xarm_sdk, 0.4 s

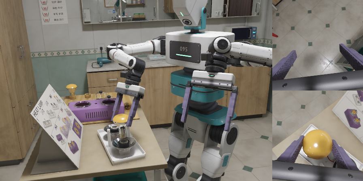R 545 3 158, 46 10 -88, 22 -97 0, 78. L 491 403 269, 47 18 -86, 35 -94 0, 128. Base. Camera 1114 874 625, -57 -76 -30, -79 61 -4
right.set_servo_cartesian([544.7, 3.5, 158.0, 179.9, -28.2, 13.0])
right.set_gripper_position(518)
left.set_servo_cartesian([490.5, 403.1, 269.1, -179.9, -30.5, 20.5])
left.set_gripper_position(850)
base.move(0.0, 0.0, 0.0)

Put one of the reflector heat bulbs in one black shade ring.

right.set_servo_cartesian([544.7, 8.8, 150.0, 180.2, -28.5, 13.1])
right.set_gripper_position(479)
left.set_servo_cartesian([490.5, 402.7, 269.4, -180.0, -30.5, 20.5])
